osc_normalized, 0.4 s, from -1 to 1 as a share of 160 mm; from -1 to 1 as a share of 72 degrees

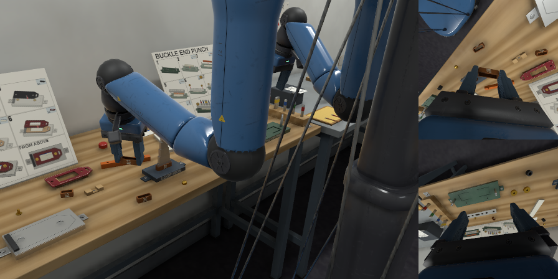R 396 -295 1051, 25 0 -97, 0 100 0, 94. L 405 225 960, 16 -18 -97, 77 64 1, 45. Base. Camera -304 613 1380, 67 -62 -42, -66 -75 4

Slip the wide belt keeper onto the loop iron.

[0.000, 0.000, 0.000, 0.000, 0.000, 0.000, -1.00, 0.177, -0.481, 0.207, 0.000, 0.004, 0.382, 0.13, 0.000, 0.000, 0.000]
